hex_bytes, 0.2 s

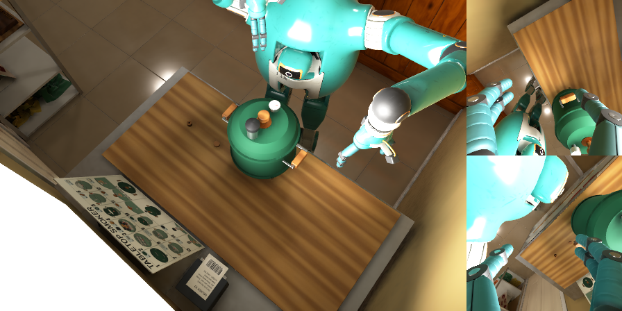R 17 844 809, 0 100 0, 12 0 -99, 100, tips 0 -59 146, 12 57 147, -12 57 147. L 276 866 400, 0 100 1, -93 1 -37, 100, tips 0 59 145, 12 -58 147, -12 -58 147. Base. Camera 2087, -6 90 42, 100 6 0

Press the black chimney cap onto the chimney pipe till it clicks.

done
